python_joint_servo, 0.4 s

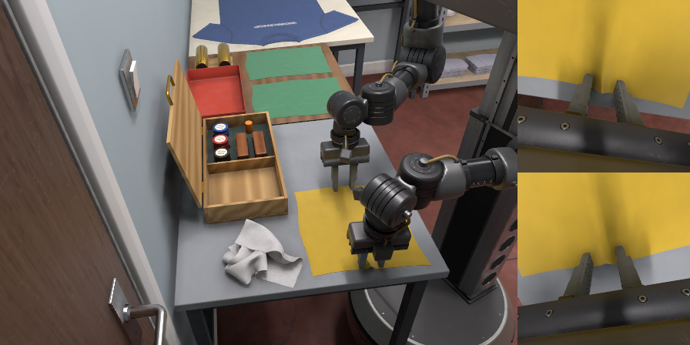R joints -9 -5 -23 103 37 -89 -82, 343 -113 815, 7 16 -98, 92 -39 0, 32. L joints 8 -7 -21 84 31 -95 -123, 434 109 814, -4 -10 -99, -92 40 0, 30. Torso joints 915. Camera 852 500 1553, -31 -69 -66, -89 46 -6
right.servo_j([-0.160, -0.084, -0.403, 1.797, 0.640, -1.552, -1.436])
right.gripper.move(0.032)
left.servo_j([0.136, -0.120, -0.366, 1.473, 0.539, -1.657, -2.139])
left.gripper.move(0.030)
torso.move(0.915)

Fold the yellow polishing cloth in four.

right.servo_j([-0.158, -0.084, -0.403, 1.793, 0.640, -1.554, -1.435])
right.gripper.move(0.021)
left.servo_j([0.138, -0.122, -0.361, 1.466, 0.537, -1.660, -2.140])
left.gripper.move(0.022)
